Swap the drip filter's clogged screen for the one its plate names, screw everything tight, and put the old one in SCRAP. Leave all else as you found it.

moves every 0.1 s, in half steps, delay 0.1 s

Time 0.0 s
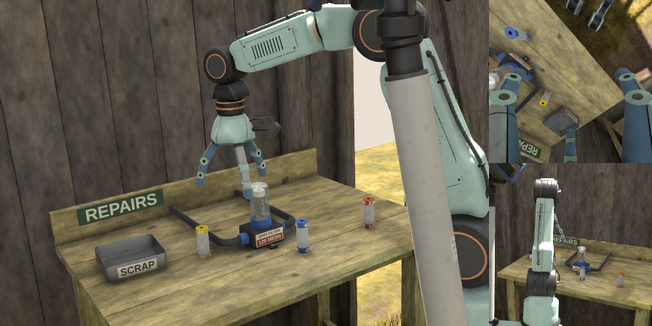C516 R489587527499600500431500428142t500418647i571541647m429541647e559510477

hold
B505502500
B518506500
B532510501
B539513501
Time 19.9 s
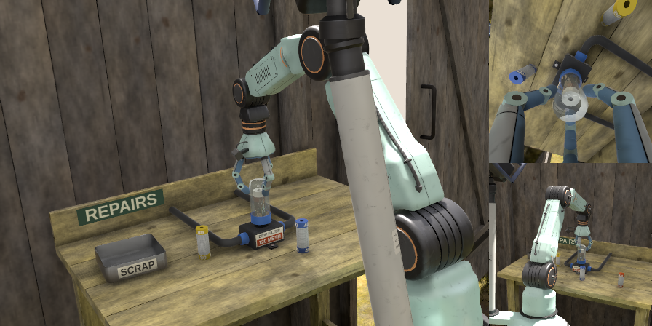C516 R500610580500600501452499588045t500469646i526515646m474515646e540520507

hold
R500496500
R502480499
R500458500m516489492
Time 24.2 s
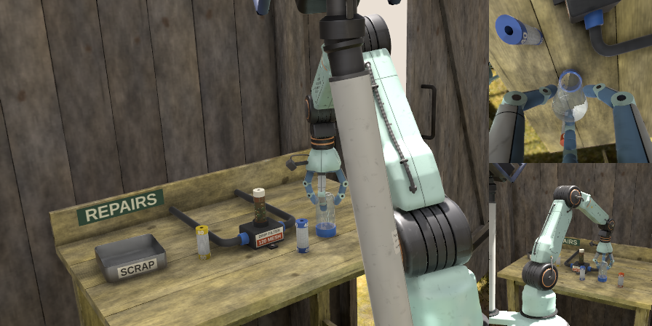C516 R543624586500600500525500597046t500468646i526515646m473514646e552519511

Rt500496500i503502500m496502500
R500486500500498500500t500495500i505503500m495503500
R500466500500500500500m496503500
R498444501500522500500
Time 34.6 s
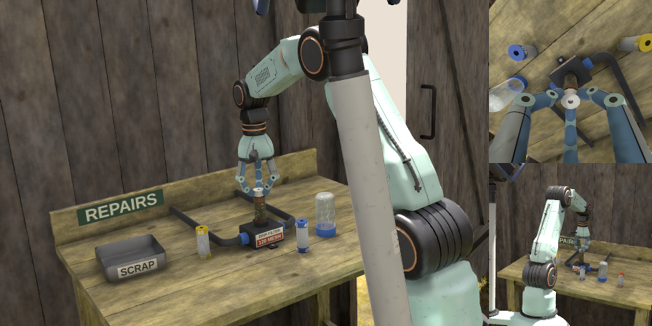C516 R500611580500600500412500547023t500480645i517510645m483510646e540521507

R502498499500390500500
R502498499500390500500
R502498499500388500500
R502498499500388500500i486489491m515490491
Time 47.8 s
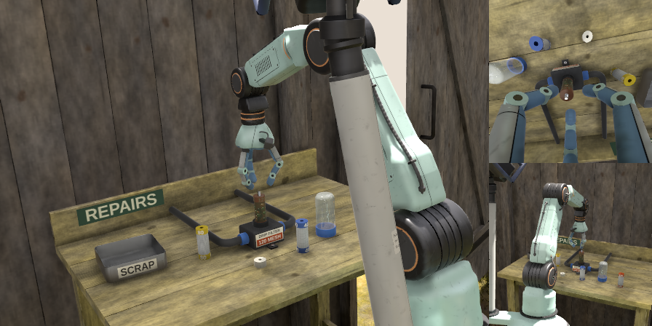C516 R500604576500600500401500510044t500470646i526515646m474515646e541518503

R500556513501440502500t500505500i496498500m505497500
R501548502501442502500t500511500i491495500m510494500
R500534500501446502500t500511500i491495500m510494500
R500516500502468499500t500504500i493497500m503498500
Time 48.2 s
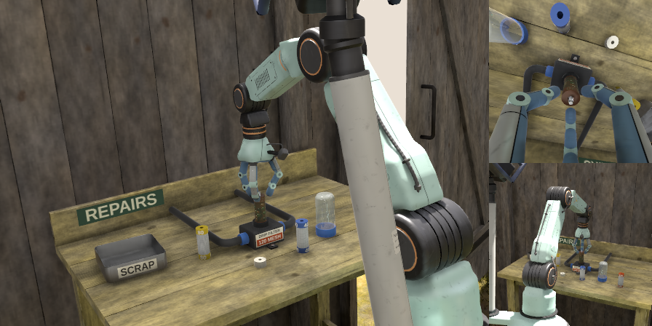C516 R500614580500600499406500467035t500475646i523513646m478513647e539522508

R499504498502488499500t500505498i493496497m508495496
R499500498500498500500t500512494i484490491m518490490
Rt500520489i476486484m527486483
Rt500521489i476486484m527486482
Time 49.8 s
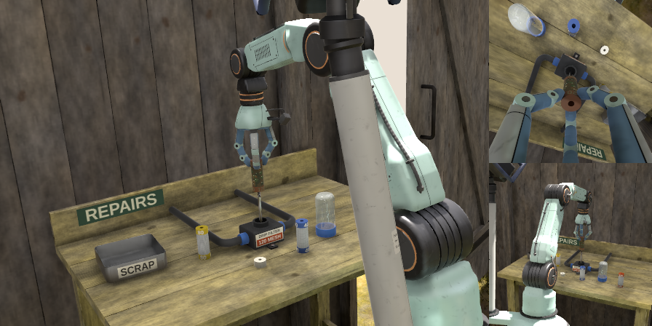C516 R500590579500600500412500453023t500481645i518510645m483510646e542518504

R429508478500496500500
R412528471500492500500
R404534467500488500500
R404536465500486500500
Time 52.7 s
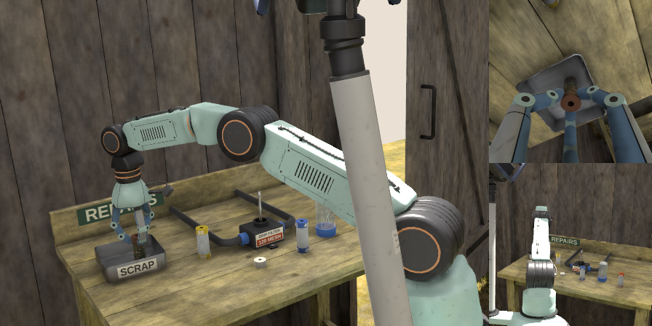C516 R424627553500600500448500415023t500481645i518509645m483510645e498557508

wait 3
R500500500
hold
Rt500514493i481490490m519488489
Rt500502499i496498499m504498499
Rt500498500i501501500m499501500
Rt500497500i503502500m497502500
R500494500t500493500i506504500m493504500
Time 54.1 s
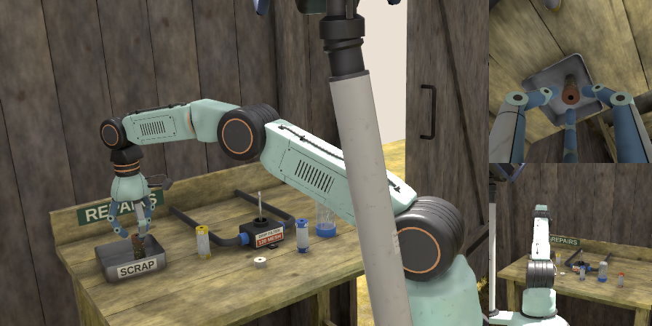C516 R425622553500600500448500415043t500471646i526515646m474515646e499556508

R569454517
R594468523498502501500
R604474526498508501500
R604478526500514500500
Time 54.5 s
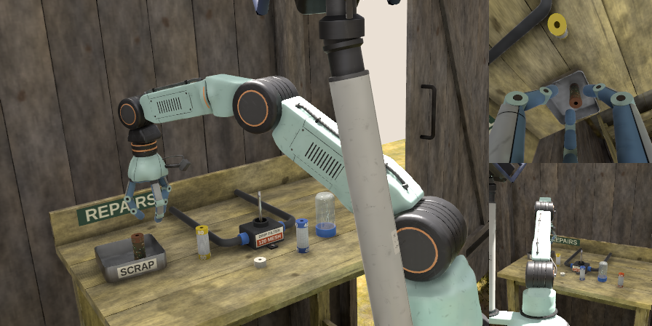C516 R439612557500600500447500415045t500470646i526515646m473515647e509541507

R604480526501520497500
R604480526499522498500
R604480526499520498500
R604480526499520498500
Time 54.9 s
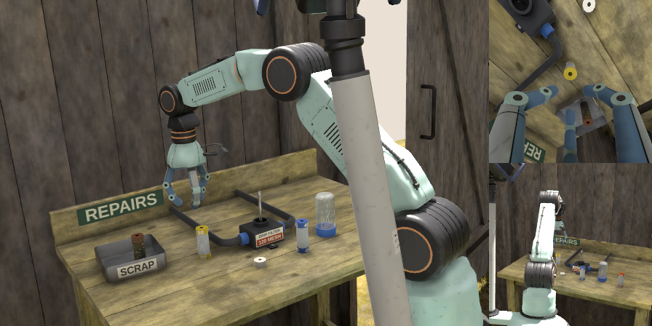C516 R461608563499600500436500423045t500470646i526515646m473515647e524527505

R604480526500522500500
R604482526500522500500
R604486526499520498500
R605492528499520498500
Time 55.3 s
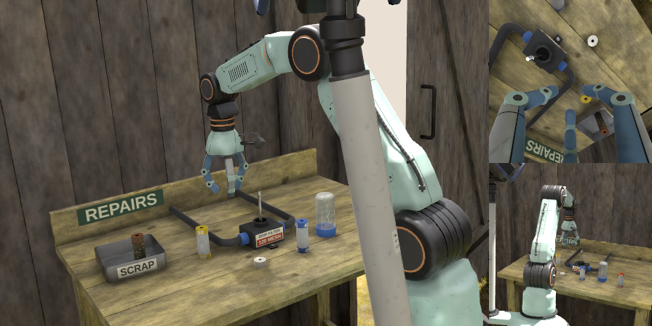C516 R484603568499600500425499434045t500470646i526515646m473515647e536519502

R605498528501522497500
R606500527501522497500
R604504526499520498500
R604508526499520498500
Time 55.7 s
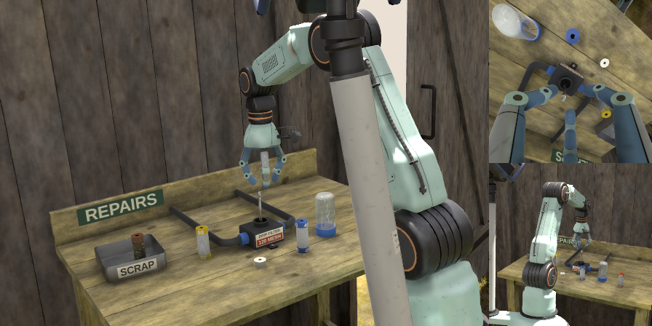C516 R507603574499600500415500447045t500470646i526515646m473515647e545515500

R604514526499522498500
R601518525500522500500
R601520525501520497500
R604520526501520497500
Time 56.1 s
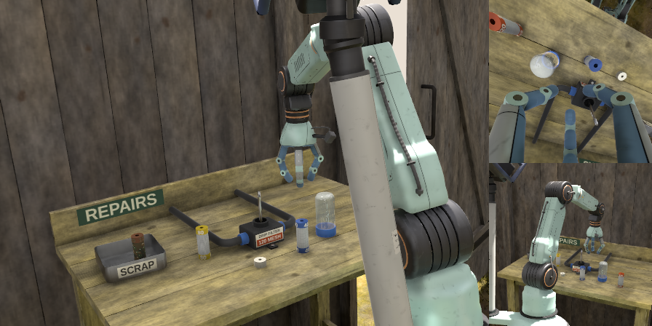C516 R530605580499600500408499461045t500470646i526515646m473515647e550514501

R602520526499520498500
R602520526499522498500
R600524527502522499500
R593528523502520499500
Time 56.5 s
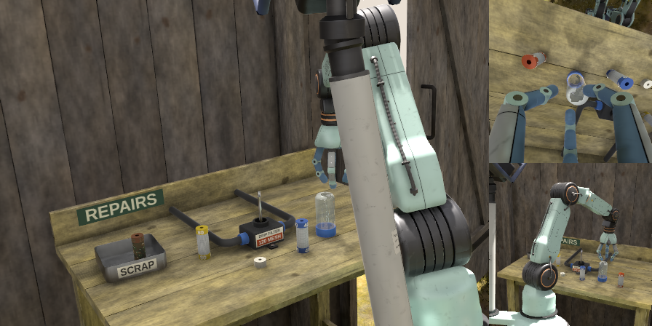C516 R553610586500600499403499476045t500470646i526515646m473515647e556515505

R580526519499520498500
R565522516499522498500
R546518512499522498500
R527510505501518497500
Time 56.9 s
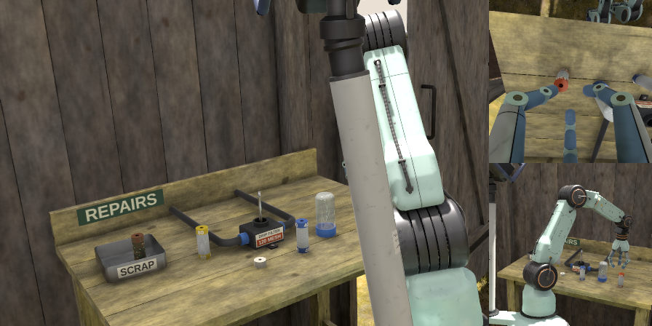C516 R571615590499600499400499492045t500470646i526515646m473515647e561518511

R511506502
hold
R500500500500500500500
hold
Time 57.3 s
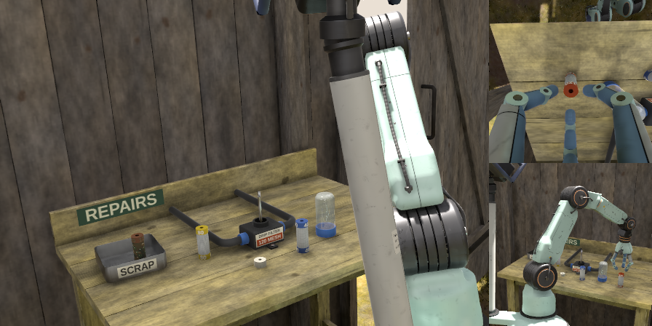C516 R575617591500600500400500500045t500470646i526515646m473515647e562519513

R499504503
R496518506
R494530506
R495540504
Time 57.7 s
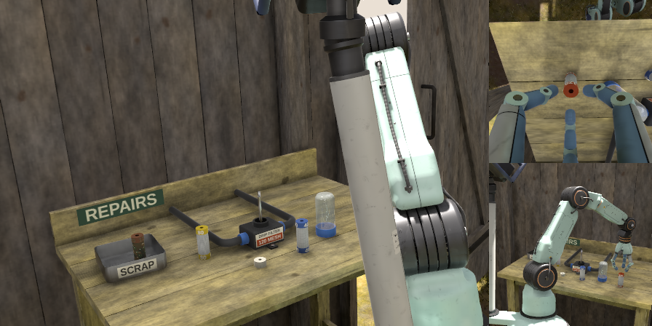C516 R574619591500600500400500500045t500470646i526515646m473515647e562519514

R499544503t500501500i499499500m503499499
R500534500t500506498i492495497m510495497
R500520500t500507500i493496500m507496500
R500510500500502500500t500506501
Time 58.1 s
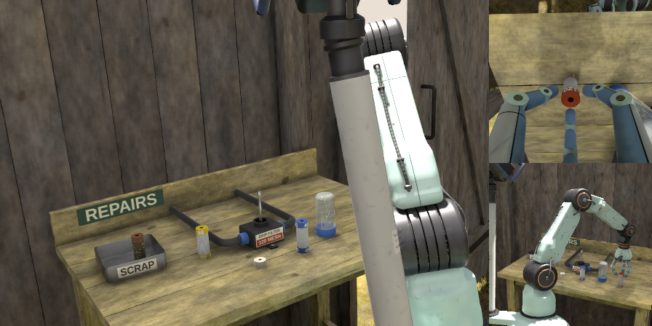C516 R574627592500600500400500500040t500472646i524514646m477514646e562522517

Rt500505499i494496498m506496498
R498500501500500500500t500504500i497498500m504498500
R498498501500498500500t500502499m502499499
Rt500509497i489494496m510494496
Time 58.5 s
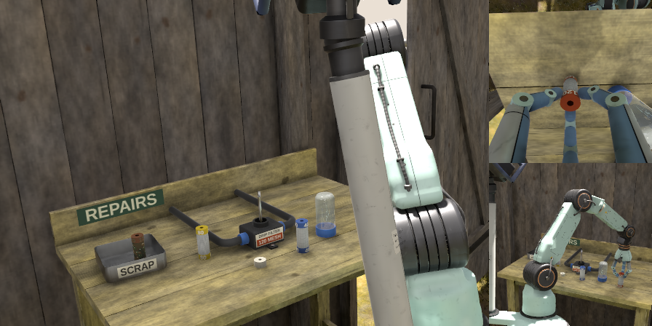C516 R574628592500600500400500501028t500478646i519511646m482510646e562522518

Rt500515493i481489489m519489489
Rt500517492i478488487m521488487
Rm520488488
R500494500
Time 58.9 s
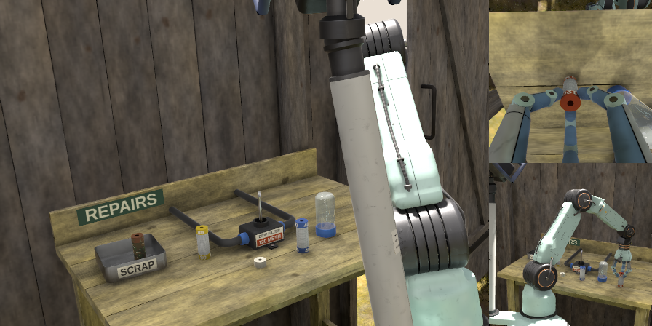C516 R573628592500600500400500500024t500479646i518510646m483510645e562522518

R500474500
R498450501
R490424497
R475410496500496500500
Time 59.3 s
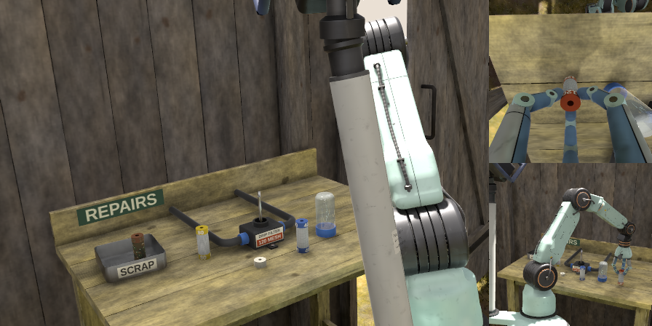C516 R573622592500600500400500500024t500479646i518510646m483510645e562521516

R453406493500484500500
R437414490500476500500
R428424489498474501500
R420438487498472501500
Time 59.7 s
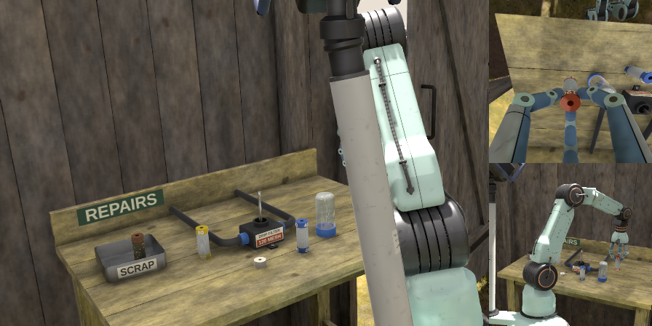C516 R564603591500600500400500490024t500479646i518510646m483510645e559516507

R406458486501472502500
R399474482501472502500
R394480481498472501500
R395484483498472501500
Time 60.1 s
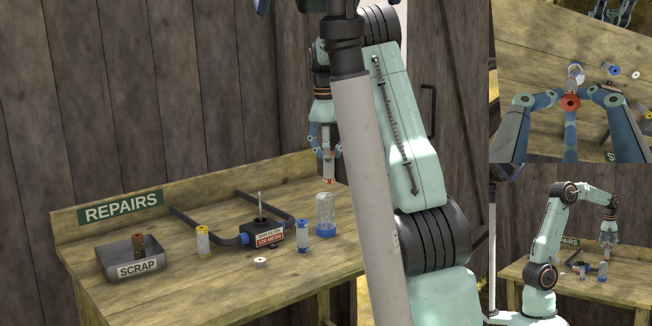C516 R544592587500600500405500469024t500479646i518510646m483510645e554514502

R395486483501472502500
R394486481501474502500
R394486481499472503500i479490488m518487489
R402490485498472501500
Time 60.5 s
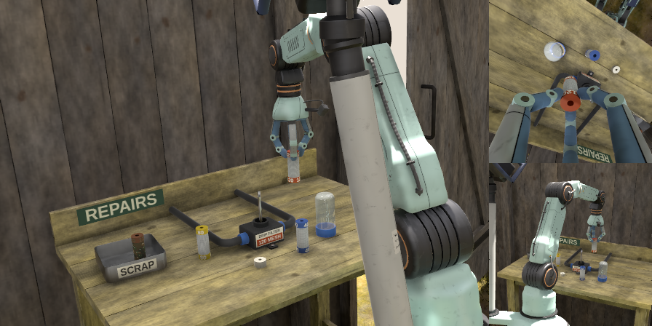C516 R521589583500600500413500450024t500479646i518510646m483510645e548515501

R415498487500472500500
R435510490501472502500
R466518493499474503500
R487520498499478503500
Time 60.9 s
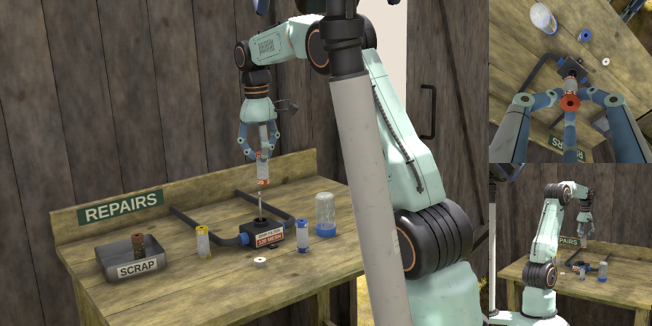C516 R502588580501600500426500433024t500479646i517510645m483509645e542518504

R496512499501488502500
hold
hold
Ri480489488m519489489
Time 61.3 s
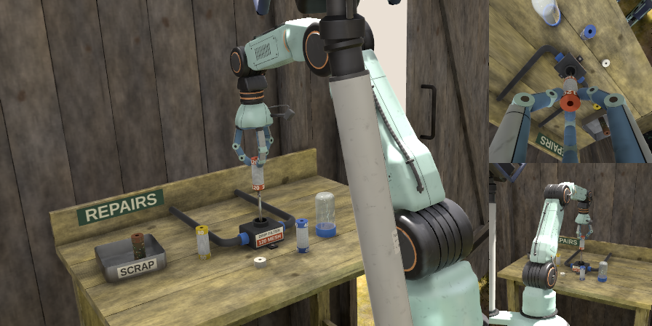C516 R500591580500600500433500425024t500479646i517510645m483509645e542518504

R500502500
R500506500
R500508500501500497500
R502510499
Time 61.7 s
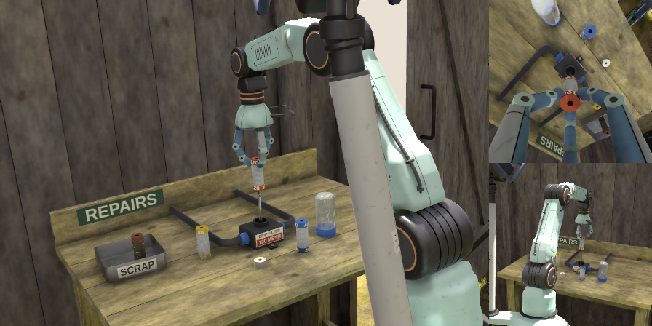C516 R500592580500600500433500426024t500479646i517510645m483509645e542518504

R500510500
R500508500
R500510500
R500510500
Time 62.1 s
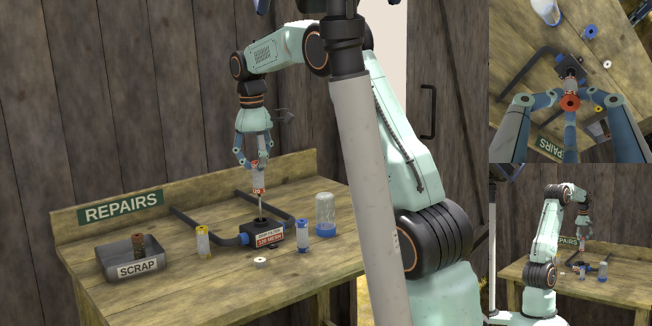C516 R500594579501600500433501426024t500479646i517510645m483509645e541518504

R500510500
R502510499
R502510499
R500510500
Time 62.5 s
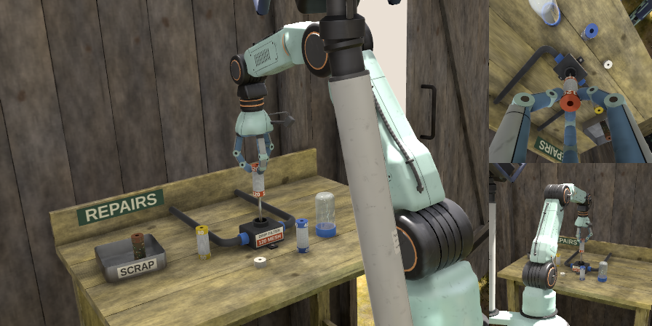C516 R501596579501600500433501425024t500479646i517510645m483509645e541518504

R500508500
hold
hold
R500518500
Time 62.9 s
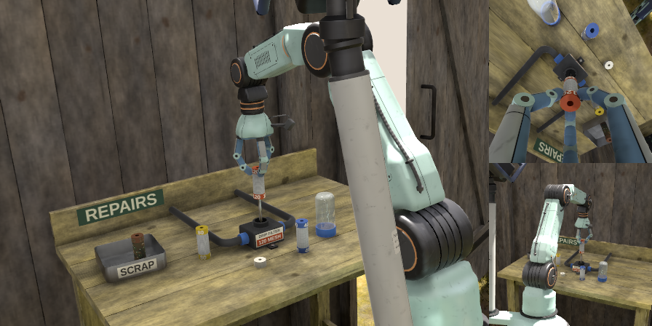C516 R501597579501600500433501426024t500479646i517510645m483509645e541519504

R500536500
R500548500
R500554500
R500552500
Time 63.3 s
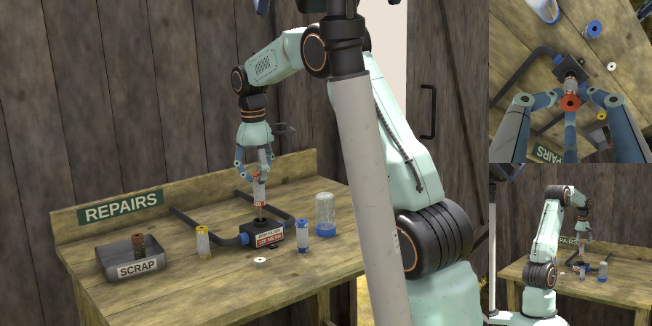C516 R501604579501600501433501426024t500479646i517510645m483509645e540519505

R500546500
R500538500
R502532499
R502524499
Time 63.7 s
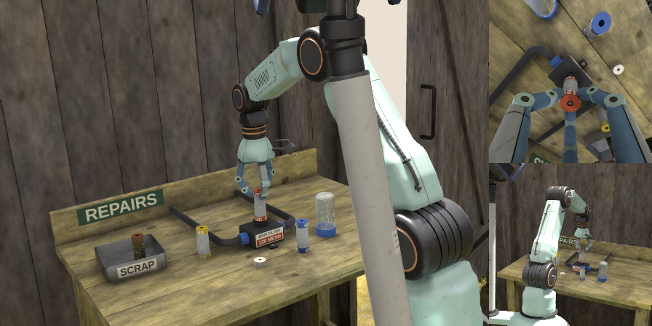C516 R500614579501600500433501426024t500479646i517510645m483509645e539521508

R502516499
R500508500
R500508500
hold
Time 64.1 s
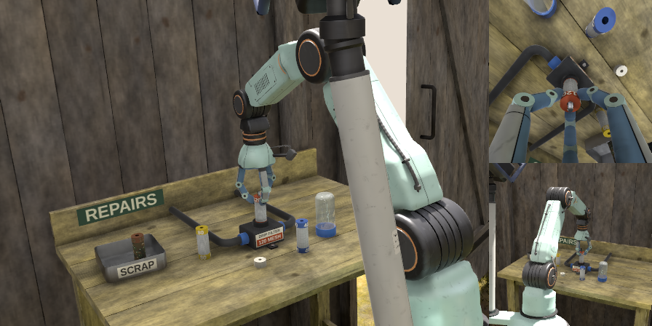C516 R500617579501600501433501426024t500480645i517510645m483509645e539522508

hold
R502504499t500508496i490494495m510494495
R502500499498502501500t500501500i499500500m501500500
R500498500t500498500i502501500m499501500
R500492500500498500500t500496500i503502500m497502500
R500476500t500492500i506503500m493504500
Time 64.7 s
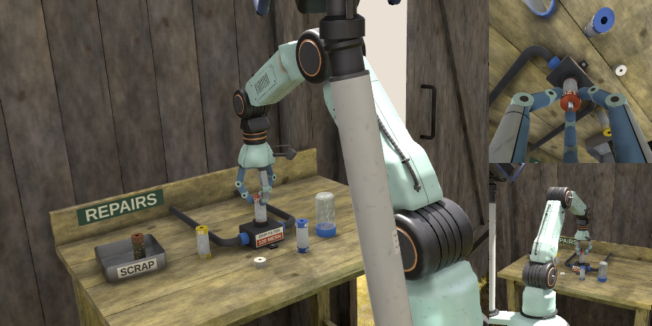C516 R500616579500600500433500426029t500478646i519511645m481511646e539522508

R500458500i507504501m493504501
R501444497500494500500t500495501
R499440490500488500500
R497454472500486500500
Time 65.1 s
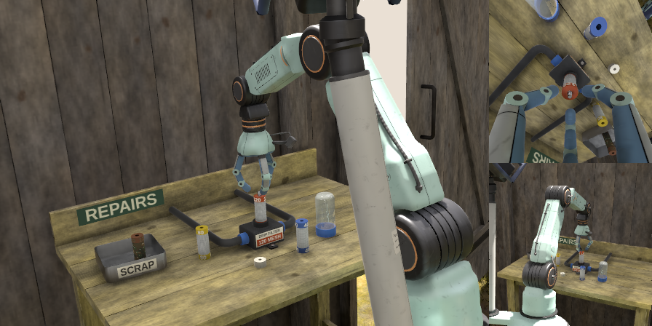C516 R501607579500600500436501423044t500470646i525515646m474515647e540520506

R495478449500484500500
R494502428498482501500
R494522415498482501500
R495546417500482500500
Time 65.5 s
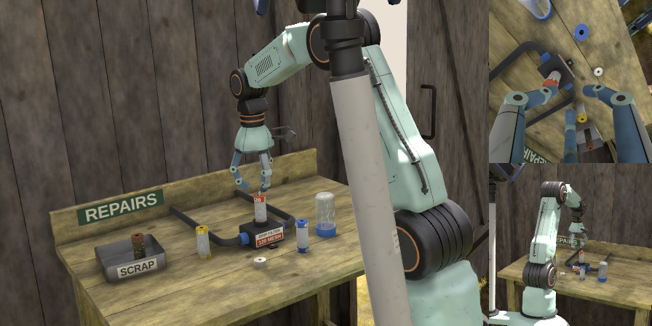C516 R499604567500600500446500416045t500469647i526515646m474515647e543515498

R494568428500482500500
R495582442498482501500
R497586454498482501500
R498578463498482501500
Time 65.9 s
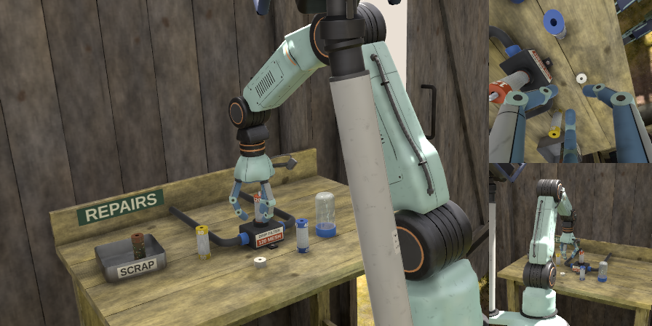C516 R498619552500600500458500409045t500469647i526515646m474515647e544512492

R498564469500482500500
R499544479500484500500
R499530485500484500500
R500516494
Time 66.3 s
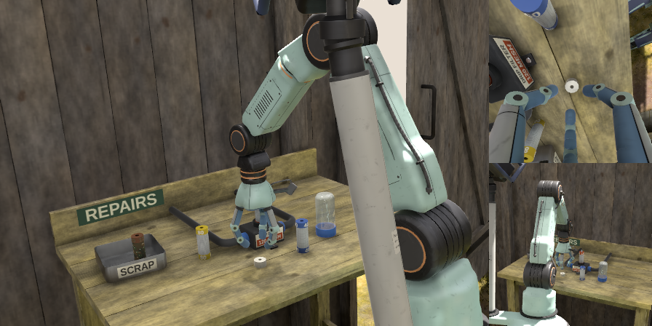C516 R498632546500600500470500405045t500469647i526515646m474515647e541514494

hold
hold
hold
R500512500
R500526500
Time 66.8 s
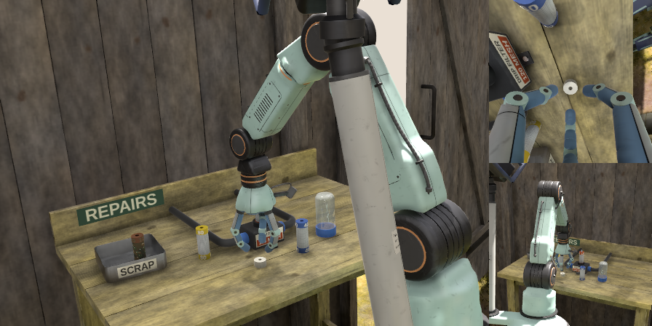C516 R498633546500600500473500404045t500469647i526515646m474515647e540514494

R502538499
R502542499t500501500m501500500
R501534502t500505499i495497499m506497498
R500524500t500505500i497498500m504498500
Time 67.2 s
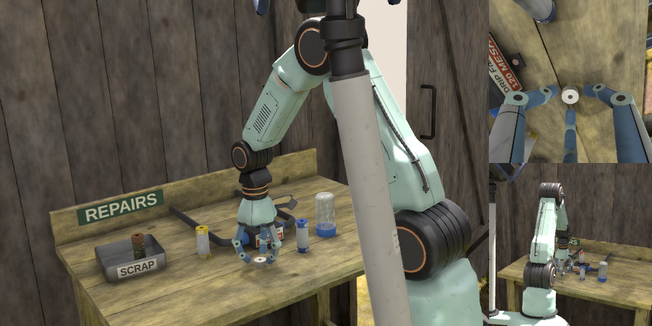C516 R498641546500600500473500404044t500470647i526515646m474515647e537517498

R500512500t500511500i491494500m510494500
R500502500498502501500t500501500i499499500m501499500
R500500500498500501500t500507497i491495496m509495496
R500500500500498500500t500504500i496498500m504498500
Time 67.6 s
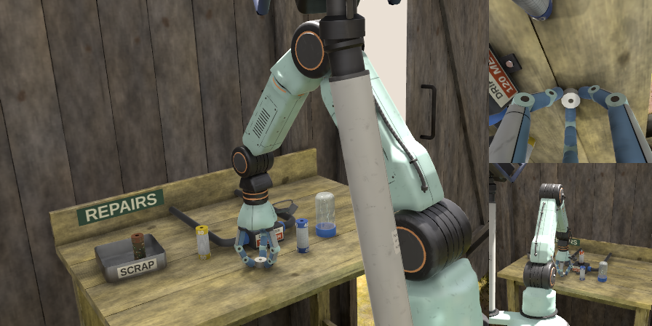C516 R498643546500600499472499404029t500477646i520511646m481511646e536518499

Rt500500501i501501501m499500501
Rt500502499i496498498m504497498
Rt500508495i488493493m512493493
Rt500513493i483490490m517490490
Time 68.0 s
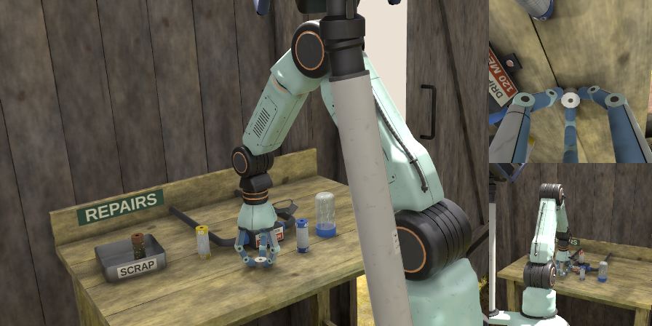C516 R498643546500600500473500404026t500479646i518510645m483510646e536518499

R500498500i485491492m516491491
R502480499t500511495
R500458500m515492492
R499430504
